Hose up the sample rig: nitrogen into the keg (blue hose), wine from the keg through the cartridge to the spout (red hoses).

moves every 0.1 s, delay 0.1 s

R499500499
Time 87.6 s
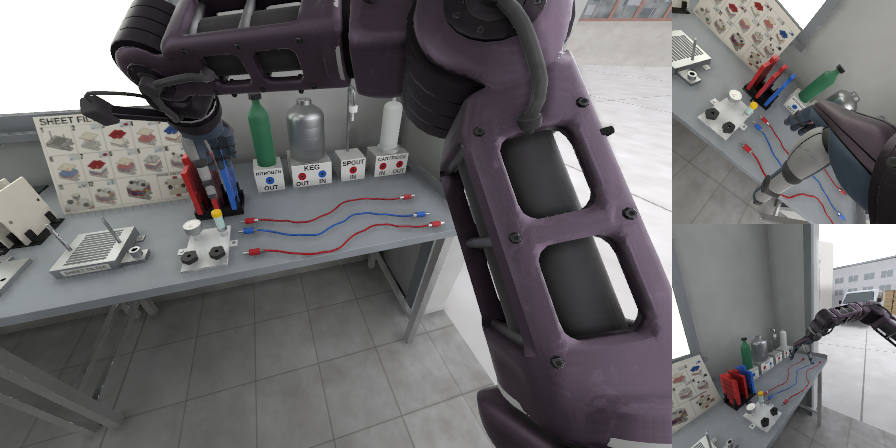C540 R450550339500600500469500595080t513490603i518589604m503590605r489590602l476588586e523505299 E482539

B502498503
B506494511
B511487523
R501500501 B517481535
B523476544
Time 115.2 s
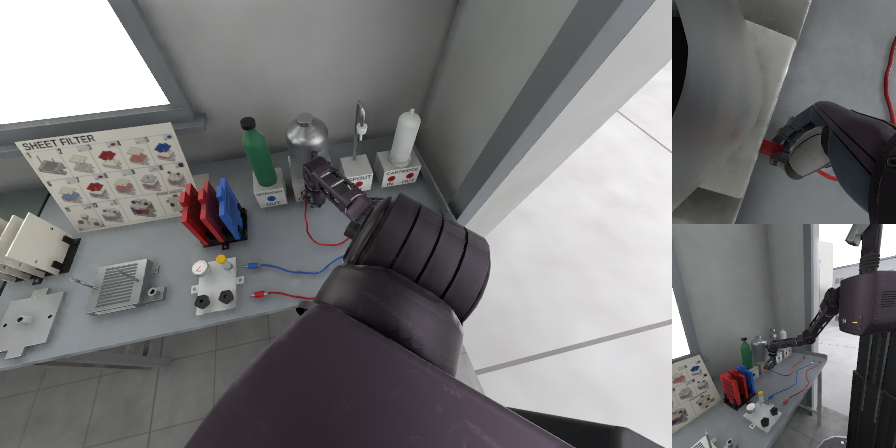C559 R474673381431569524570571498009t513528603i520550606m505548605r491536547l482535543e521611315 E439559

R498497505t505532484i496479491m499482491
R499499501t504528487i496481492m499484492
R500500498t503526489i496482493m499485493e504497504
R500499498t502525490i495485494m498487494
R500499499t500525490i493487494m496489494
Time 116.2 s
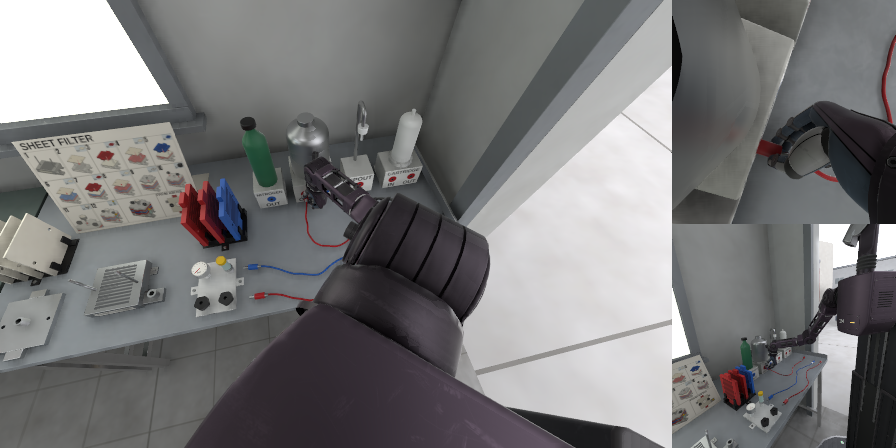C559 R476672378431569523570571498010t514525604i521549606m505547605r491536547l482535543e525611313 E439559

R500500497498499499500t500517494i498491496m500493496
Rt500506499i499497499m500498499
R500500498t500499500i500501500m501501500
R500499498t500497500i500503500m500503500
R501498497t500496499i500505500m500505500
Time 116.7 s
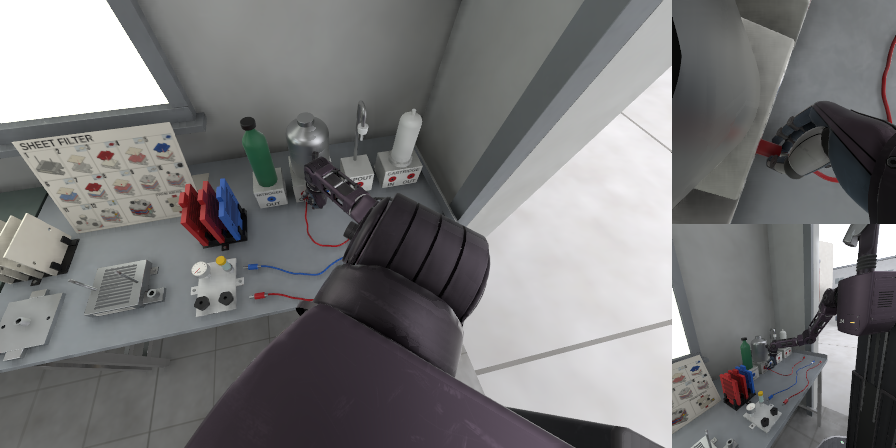C559 R476673378431569522571571498014t514523605i521550606m505549606r491536547l482535543e525611313 E439559

R505494495502500500500t499490499i500514499m500513499r500499504l500499503
R509490493505500500500t499494500i499511499m500511500r500499503
R511487489508497500500t499498500i499506499r500498506l500499503
R510486486511495499500m501502500r500500503
R506487484513492497500i500499500r500500503l501498503
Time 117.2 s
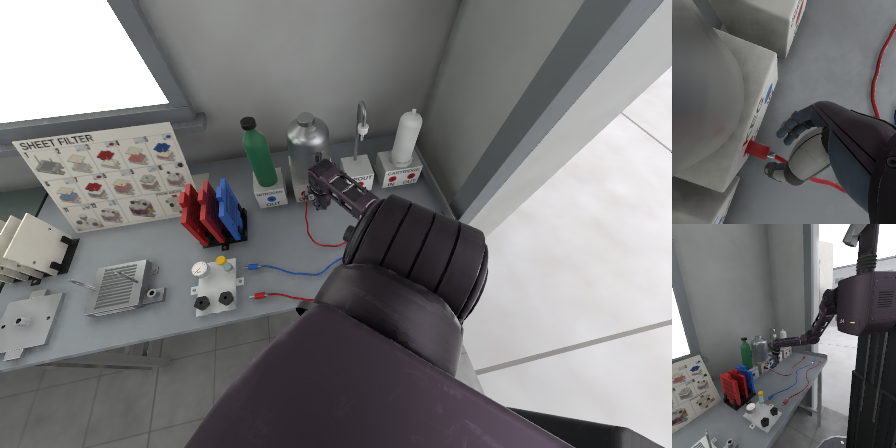C559 R480668374431567526571570508032t513517604i520562605m505561605r492534552l481534546e535612307 E439559

R502489484515491495500r500500502
R498491485515490495500l501499502
R496493486515489495500r500500501l500500501
R495494487514489494500r500500501l500500501
R495495487514489494500
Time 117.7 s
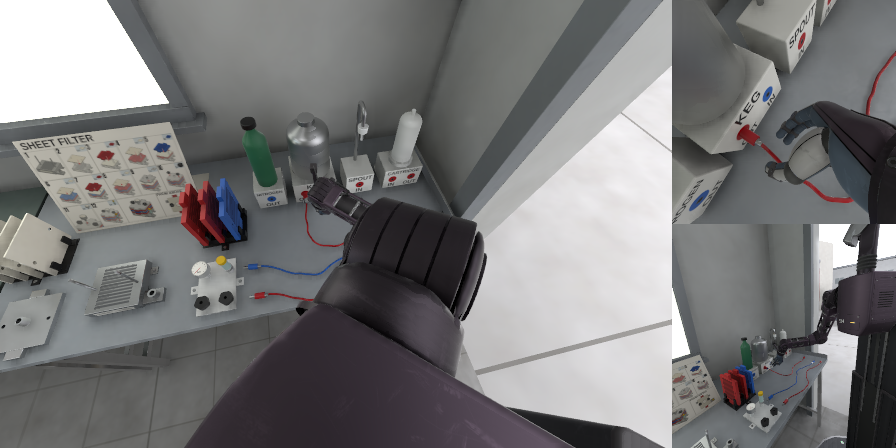C559 R480663367432566531573559535031t513517604i520561605m506561605r492534554l482533549e542613301 E439559

R493496486514489493500
R493496486514489493500e507500493
R491496486514488493500
R491497486513488493500
R490497485512488493500
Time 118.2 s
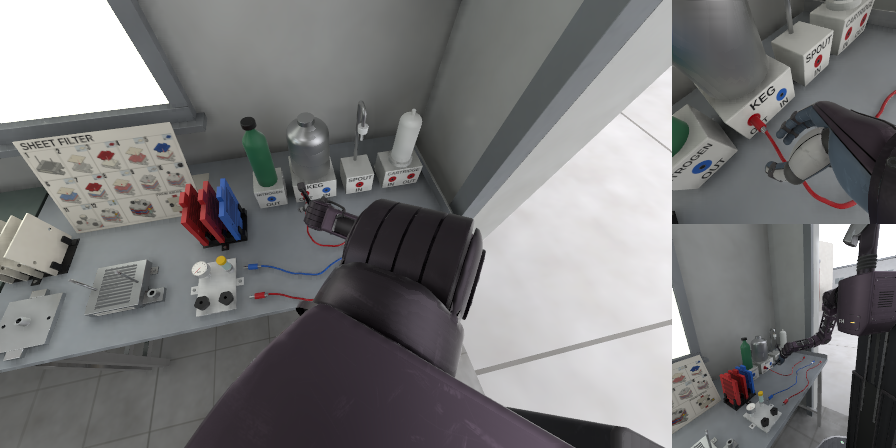C559 R476661360434567534568534565031t513517604i520561605m506561605r492534555l482532550e546614296 E439559

R489497484512487493500
R488498483511487492500
R486499483511487491500
R484499482510487491500e499500501
R483499481509486490500
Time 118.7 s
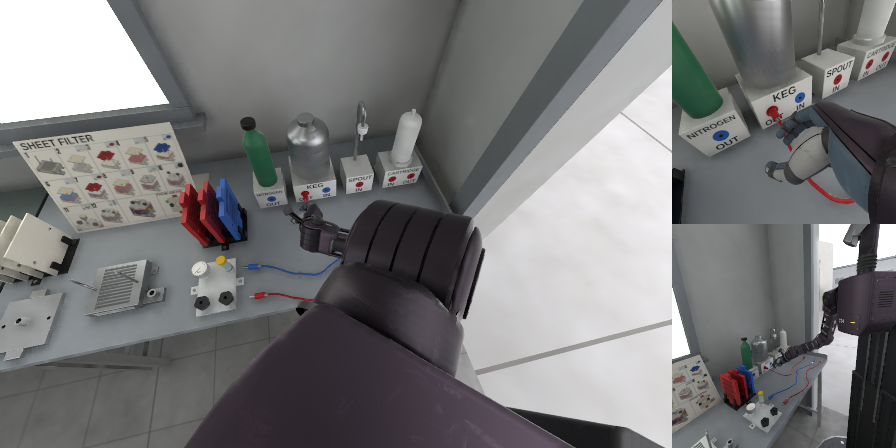C559 R470660352436569533555512582031t513517604i520561605m506561605r492534555l482532550e546615293 E439559

R482499481508486490500
R481500480507486489500
R479501478506486489500
R478502477506486489500
R477503476505486488500e489503505
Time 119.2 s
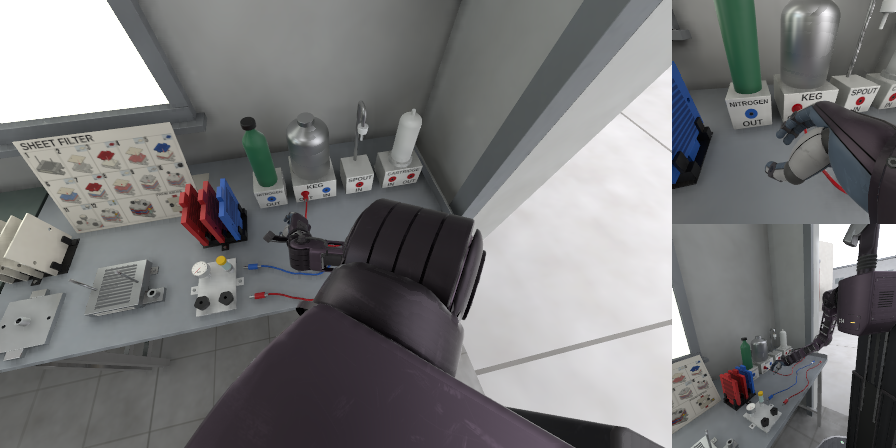C559 R461661341443577527533492594031t513517604i520561605m506561605r492534555l482532550e544616294 E439559

R477504476504485488500
R476506475502485489500
R475508473500485489500
R476509474497486490500
R479510476496489492500e484502505
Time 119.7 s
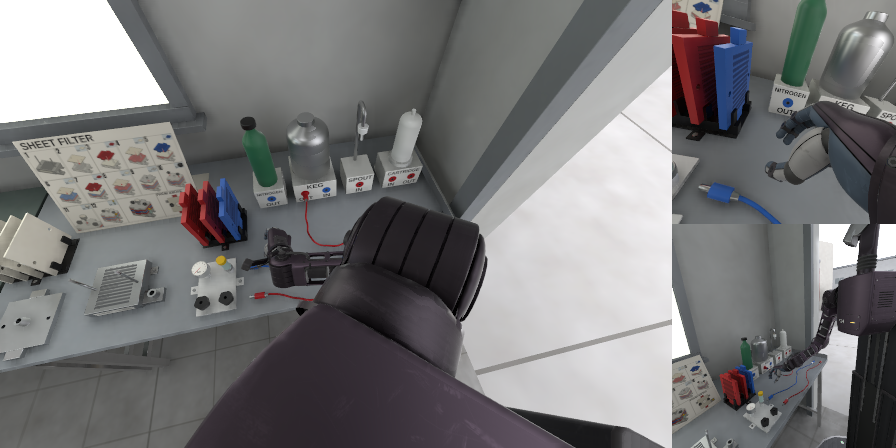C559 R449664328454587517504483599031t513517604i520561605m506561605r492534555l482532550e536618295 E439559

R484509481495492494500e487501504
R490507487496494496500
R495504493
R498501498499499499500
hold
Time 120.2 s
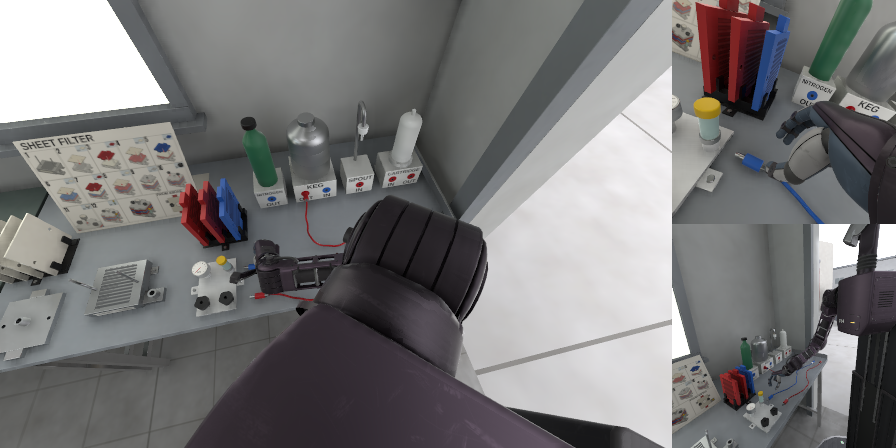C559 R443668321460591506491489599031t513517604i520561605m506561605r492534555l482532550e530619296 E439559

hold
hold
hold
R496506498
R492513498
R489520497
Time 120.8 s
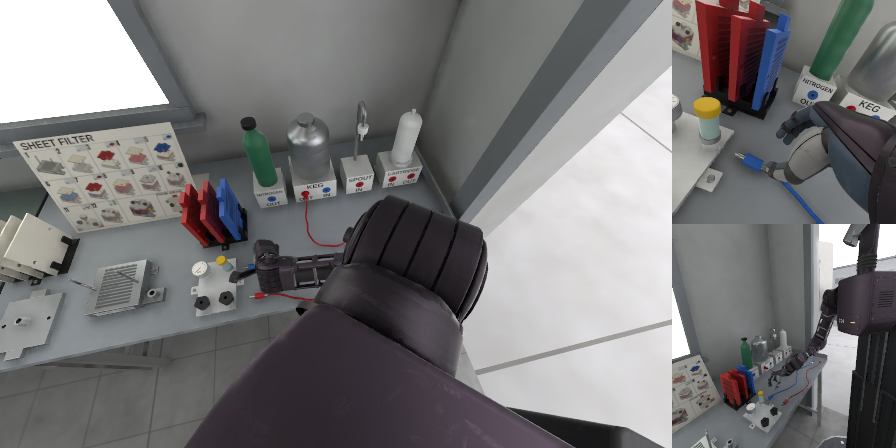C559 R442669321460592506491490599031t513517604i520561605m506561605r492534555l482532550e529620296 E439559

R489523498
R493521498
R497517499
R499512499
R499507499
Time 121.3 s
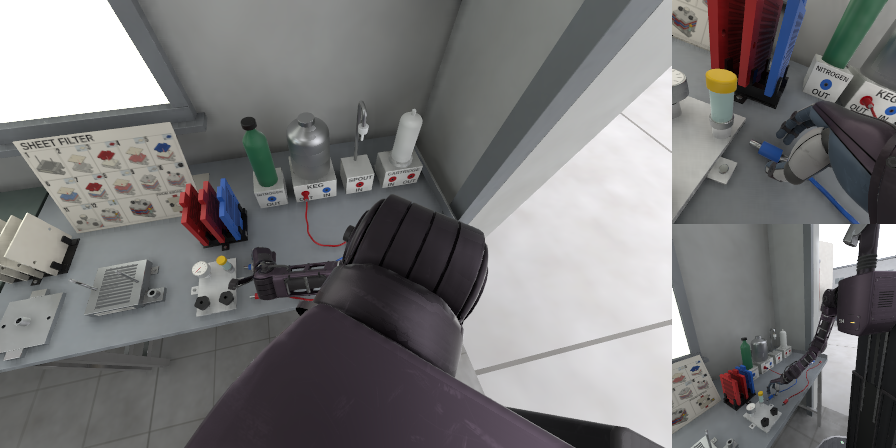C559 R439679320460592506491490599031t513517604i520561605m506561605r492534555l482532550e523622292 E439559

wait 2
Rt500500501
hold
Rt500504500i500496500m500495500
R500501499501500500500t500505500
Ri500496500m500495500
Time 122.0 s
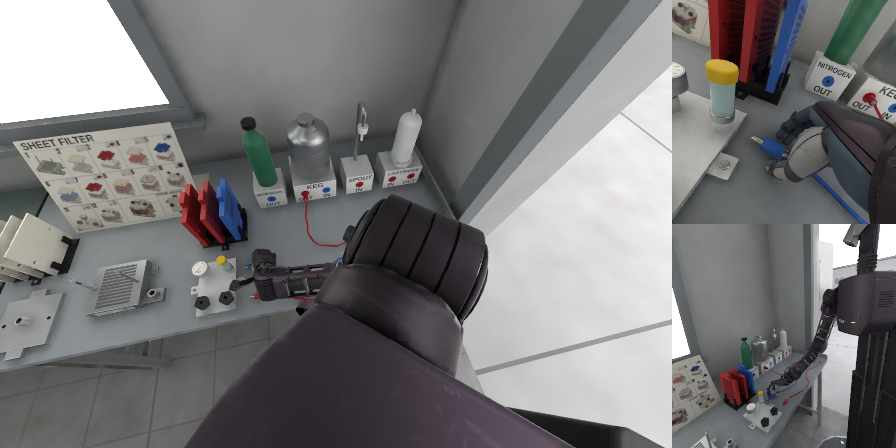C559 R438681320460592506491490599025t513520604i520559605m506558605r492534555l482532550e522622292 E439559

Rt499504500i500496500m500495500
Rt499504500i500496500m500495500
Rt499504500i500496500m500495500
Rt499504500i500496500m500495500
Rt499500500i500496500m499500500
